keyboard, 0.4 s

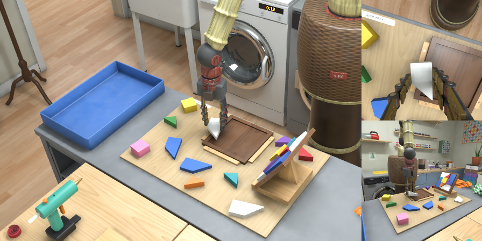R 4 1133 1319, 0 100 -1, 94 0 -35, 49. Camera 1194, -7 64 76, 99 10 0

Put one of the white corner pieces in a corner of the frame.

> d13 r14 s19 e18 x6
